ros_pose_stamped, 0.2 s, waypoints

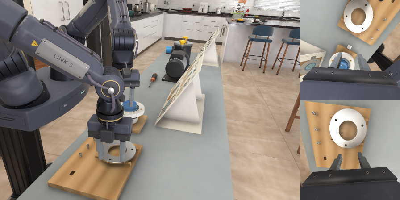R 461 -309 71, 0 0 -100, 99 12 0, 50. L 428 -108 138, -1 1 -100, -94 -35 0, 50. Base. Camera 649 -769 486, -16 89 -43, 98 20 5
right_pose: {position: {x: 0.4611, y: -0.3093, z: 0.0712}, orientation: {x: -0.662, y: -0.750, z: 0.000, w: 0.003}}
right_gripper: {position: 0.0501}
left_pose: {position: {x: 0.4284, y: -0.1079, z: 0.1378}, orientation: {x: -0.822, y: 0.569, z: 0.005, w: 0.001}}
left_gripper: {position: 0.0497}
base: {forward: 0.0000, left: 0.0000, turn_left: 0.000}

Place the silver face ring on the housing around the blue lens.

right_pose: {position: {x: 0.4609, y: -0.3092, z: 0.0720}, orientation: {x: -0.662, y: -0.749, z: -0.001, w: 0.002}}
left_pose: {position: {x: 0.4430, y: -0.1640, z: 0.0721}, orientation: {x: -0.747, y: 0.665, z: 0.001, w: -0.001}}
base: {forward: 0.0000, left: 0.0001, turn_left: 0.000}
